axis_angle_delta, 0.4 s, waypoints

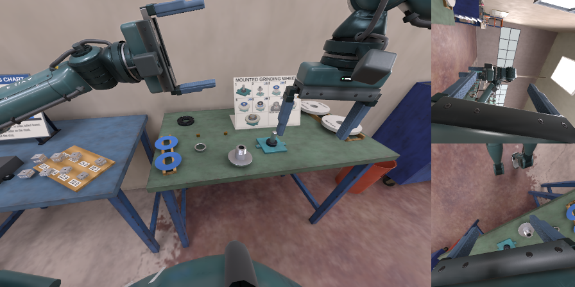R 387 -154 329, 0 0 -100, 0 100 0, 110. L 422 68 461, 14 -98 14, -12 12 98, 110. Base. Camera 115 10 495, 78 9 -62, 12 -99 0

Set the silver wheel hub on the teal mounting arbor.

right position: 0.0 0.0 0.0
left position: -4.4 0.8 -9.6; rotation: 0.70 -0.64 -0.33 35.0
